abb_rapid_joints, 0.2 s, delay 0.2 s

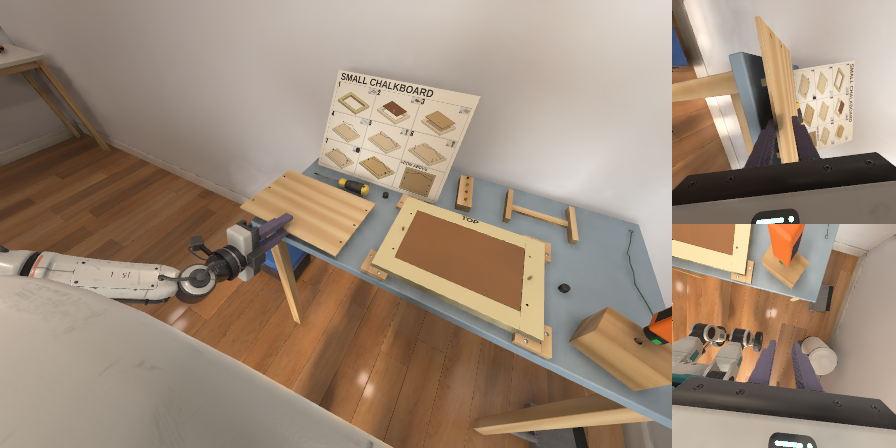R joints 93 94 -72 126 102 -107 -146, 296 -412 223, 0 0 -100, -1 -100 0, 30. L joints 8 75 -60 116 -58 -42 34, 488 330 37, 95 -12 -28, 27 -4 96, 30. Torso joints 341. Base. Head 24 48. Camera 142 32 528, 61 27 -75, 41 -91 0
T_ROB_R: MoveAbsJ [93.0,94.2,-72.4,125.6,102.0,-106.8,-146.5], vmax, fine, tool0;
T_ROB_R: g_MoveTo 30.1;
T_ROB_L: MoveAbsJ [8.5,74.6,-60.0,116.0,-58.1,-41.8,33.6], vmax, fine, tool0;
T_ROB_L: g_MoveTo 29.8;
Set_torso [340.8];
Set_base [0.0,0.0,0.0];
Set_head [24.1,48.2];

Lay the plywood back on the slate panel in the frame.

T_ROB_L: MoveAbsJ [8.5,74.7,-60.0,116.2,-57.9,-41.8,33.5], vmax, fine, tool0;
T_ROB_L: g_MoveTo 0.0;
Set_base [0.1,-0.1,0.0];
